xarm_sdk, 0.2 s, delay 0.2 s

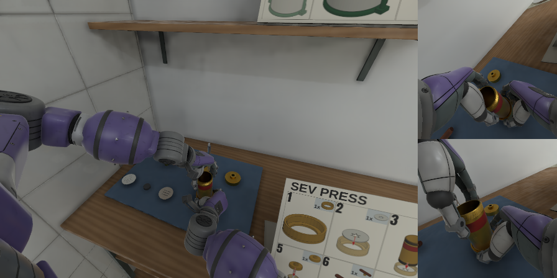R 429 261 28, 35 68 -65, 88 -47 -1, 39, tips 14 9 124, 15 82 125, 6 45 63, -10 44 56. L 432 272 107, 0 0 -100, -98 19 0, 67, tips 15 -6 124, 24 -87 126, 6 -88 126, -10 -41 66. Base. Camera 108 47 573, 68 43 -59, 54 -84 0
right.set_servo_cartesian([428.8, 261.2, 28.0, -179.3, -49.7, 61.7])
right.set_gripper_position(347)
right.move_thumb(14.1, 9.2, 124.4)
right.move_index(14.5, 82.0, 125.3)
right.move_middle(6.0, 44.9, 62.6)
right.move_ring(-10.1, 43.5, 55.8)
left.set_servo_cartesian([432.2, 272.1, 106.9, 179.7, 0.1, -100.7])
left.set_gripper_position(589)
left.move_thumb(14.9, -6.0, 124.5)
left.move_index(23.9, -87.3, 125.5)
left.move_middle(6.5, -87.8, 125.9)
left.move_ring(-9.7, -40.5, 65.9)
base.move(0.0, 0.0, 0.0)

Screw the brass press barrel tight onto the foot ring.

right.set_servo_cartesian([428.9, 261.3, 27.5, -179.4, -49.7, 61.8])
right.set_gripper_position(215)
right.move_thumb(14.1, 33.4, 121.4)
right.move_index(16.9, 58.1, 121.4)
right.move_ring(-10.0, 43.1, 55.8)
left.set_servo_cartesian([433.9, 271.7, 107.8, 179.9, -0.2, -53.8])
left.set_gripper_position(584)
left.move_thumb(14.8, -5.9, 124.5)
left.move_index(24.0, -87.7, 125.5)
left.move_middle(6.5, -88.3, 125.8)
left.move_ring(-9.8, -40.5, 66.0)
